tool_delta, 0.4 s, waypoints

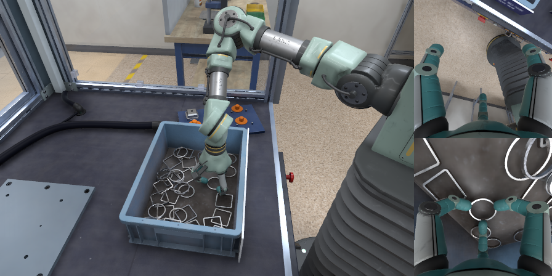R 23 685 570, 1 100 -1, -39 1 92, 44, tips 0 -31 133, 26 14 132, -26 15 132. L 302 326 21, 0 100 0, -74 0 68, 142, tips 0 82 147, 71 -41 147, -71 -41 147. Base. Camera 703, 0 65 76, 100 0 0

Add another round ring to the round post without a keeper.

R496509450500500500485t500507497i492495496m508496496 L500499500
